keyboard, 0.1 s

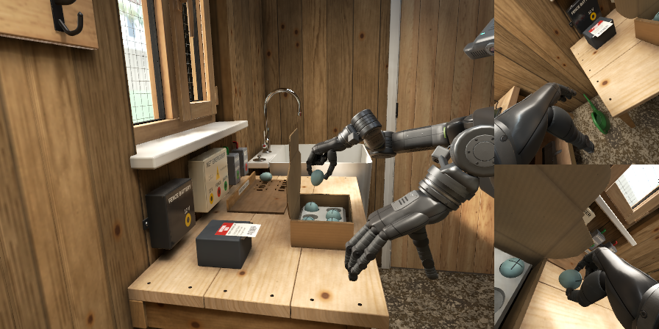R 224 281 1100, -18 97 18, -89 -24 38, 23, tips 15 20 124, 15 72 126, 7 44 65, -10 42 58, -22 41 52. L 217 291 494, 0 100 0, 97 0 -24, 96, tips 15 12 123, 21 -106 124, 4 -106 125, -13 -107 122, -28 -104 102. Base. Camera 1209, -1 21 98, 100 5 0

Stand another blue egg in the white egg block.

R> a6 r4 s27 i4 q7 l3 x15
